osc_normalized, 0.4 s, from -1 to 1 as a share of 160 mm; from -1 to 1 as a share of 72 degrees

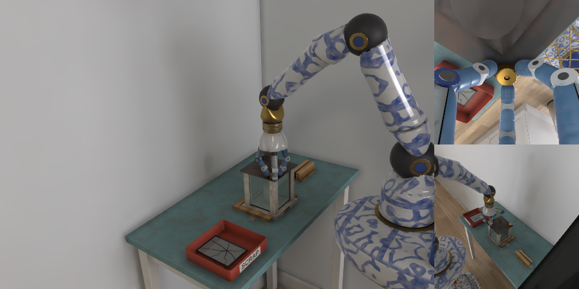R 448 47 165, 0 0 -100, -99 -13 0, 26, tips 0 -21 147, 18 10 146, -18 12 146. Base. Camera -167 1001 773, 61 -69 -40, -77 -64 -7

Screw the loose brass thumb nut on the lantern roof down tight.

[0.001, 0.002, 0.033, 0.000, 0.000, 0.423, 0.56, 0.000, 0.009, 0.001, -0.003, 0.000, 0.001, 0.000, 0.000, 0.000, 0.000, 0.000, 0.000]
